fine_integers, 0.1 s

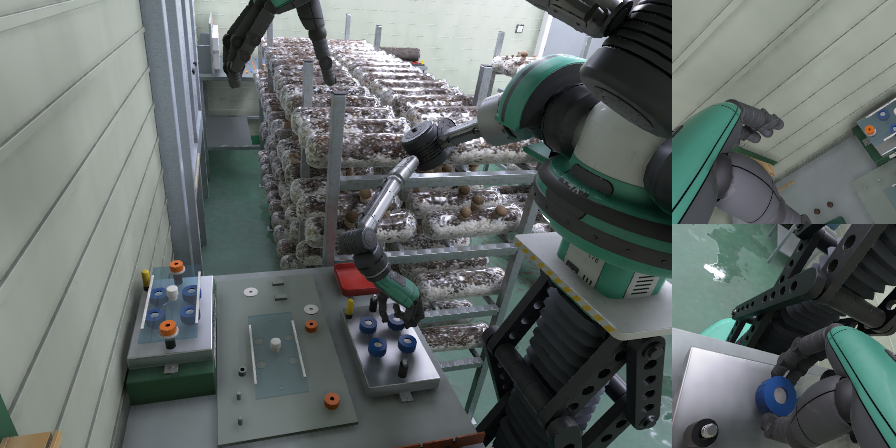R 258 -192 55, 0 1 -100, -93 37 0, 33, tips 15 21 125, 24 69 126, 6 70 125, -10 40 66, -21 39 60. L 533 -50 606, 0 0 -100, -100 0 0, 96, tips 15 12 123, 21 -106 124, 4 -106 125, -13 -107 122, -28 -104 102. Base. Camera 603 526 720, -22 -85 -48, -97 22 6
25848,-19233,5547,-17624,25916,115,3311,1500,2130,12470,2403,6918,12567,618,6963,12548,-977,4011,6619,-2149,3885,5964,53302,-5043,60578,-22210,22207,36,9600,1504,1199,12309,2111,-10565,12424,395,-10619,12530,-1256,-10690,12154,-2812,-10440,10220,0,0,0

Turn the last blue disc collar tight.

25795,-19178,5519,-15965,26962,109,1741,1551,3234,12272,2300,6634,12464,618,6717,12448,-977,4012,6419,-2089,3933,5866,53295,-5019,60582,-22213,22207,33,9600,1503,1197,12309,2112,-10565,12424,395,-10619,12530,-1256,-10691,12154,-2812,-10440,10220,-10,-7,-3
